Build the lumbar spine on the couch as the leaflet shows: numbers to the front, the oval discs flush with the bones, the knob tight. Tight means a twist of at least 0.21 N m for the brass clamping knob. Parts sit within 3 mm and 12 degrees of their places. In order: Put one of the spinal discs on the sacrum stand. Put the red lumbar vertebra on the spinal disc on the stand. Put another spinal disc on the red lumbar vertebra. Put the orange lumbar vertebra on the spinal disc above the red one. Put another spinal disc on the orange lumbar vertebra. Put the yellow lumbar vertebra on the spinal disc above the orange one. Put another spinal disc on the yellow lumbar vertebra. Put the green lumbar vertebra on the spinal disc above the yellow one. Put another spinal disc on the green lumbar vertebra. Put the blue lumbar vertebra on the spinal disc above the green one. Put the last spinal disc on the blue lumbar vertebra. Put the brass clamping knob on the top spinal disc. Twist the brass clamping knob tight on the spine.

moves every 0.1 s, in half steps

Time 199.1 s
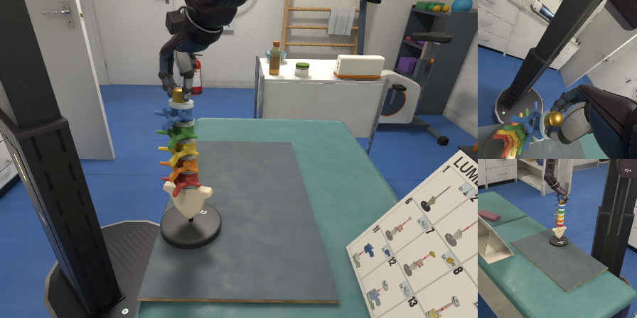C531 R474543379499600500433500574021t513522604i520555605m505557606r492535547l482535543e486435375

R501498506500604500500
R503498505500604500500
R503498505500604500500
R503498505498606500500
R503498505498606500500
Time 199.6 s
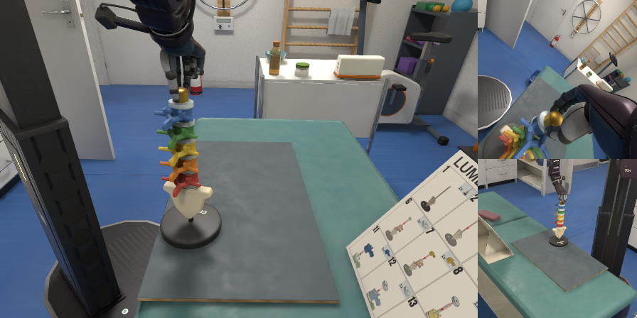C531 R474543380499600500520500598021t513522604i520555605m505557606r492535547l482535543e481436370

R504498503498602500500
R502498500498590500500
R502498500498572500500
R502500500498542500500
R502500500500516500500
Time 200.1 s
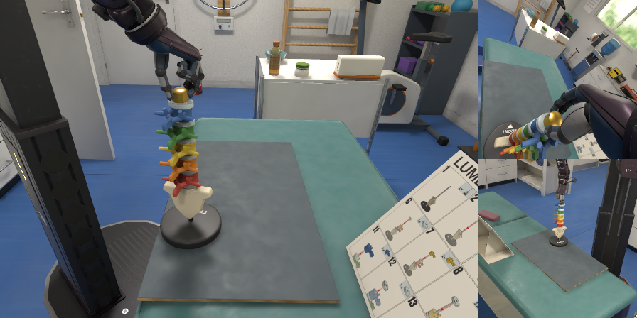C531 R474543380499600500578501562021t513522604i520555605m505557606r492535547l482535543e480438368

R502498500
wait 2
Rt500509498i499496499m500495498
Rt499500500i500499500m500499500
Rt500498500i500502500m500502500
Rt500496500i500504500m500504500
Rt500493500i500508500m500508500r500500501l500500501
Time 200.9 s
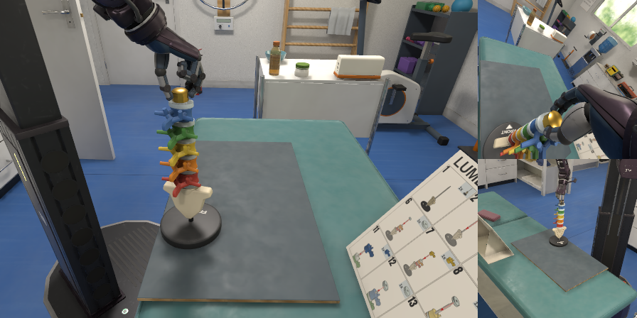C531 R474543379499600500579500561027t514519605i521558605m506559606r492535547l482535543e480438368

Rt499494500i499509500r500498503l501497503
Rt499496500i499505500m500504500r500499505l500499503
Rt499499500m500500499l501498503
Rr500500502l500500504
Rr500500502
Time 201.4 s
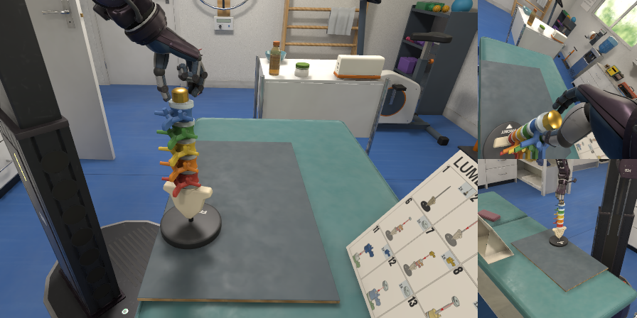C531 R474543379499600500579500561039t513513605i520565605m506564605r492534552l482533547e480438368

hold
Rr500500502l500500501
R499500504500486500500l500500501
R499500504500460500500r500500502
R500500502500432500500
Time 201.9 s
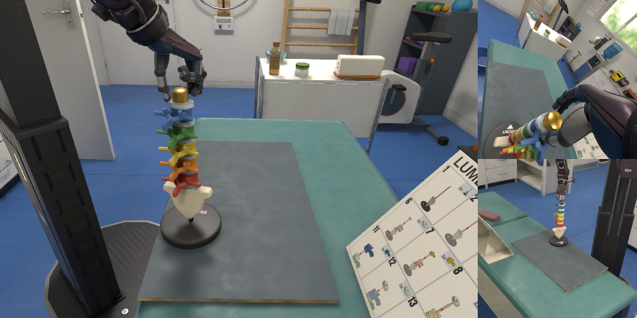C531 R474543380499600500571500571039t513513605i520565605m506564605r492534554l482533550e480437369

R500500502500412500500
R500498502500400500500
R500498502500396500500
R500498502500396500500
R500500502500398500500
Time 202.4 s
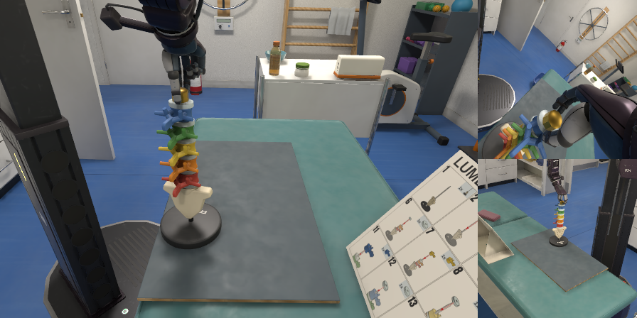C531 R474543380500600500492500600039t513514605i520565605m506564605r492534555l482533550e482435371

R498500502500396500500
R497500504500396502500
R499498504500396502500
R500498502500396500500
R498498502500396500500
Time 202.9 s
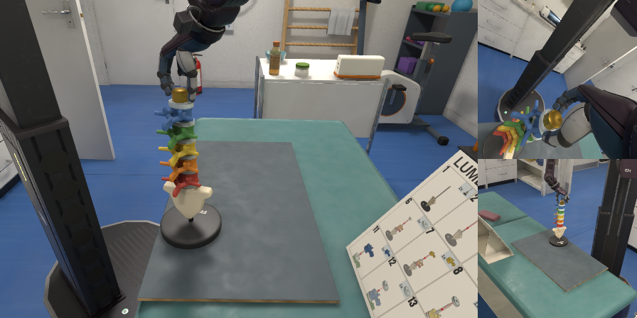C531 R475543379500600500416500554039t513514605i520565605m506564605r492534555l482533550e487434376

R497500504500394502500
R499498504498396502500
R499498504498396500500
R497498504500396500500
R498498502500396500500
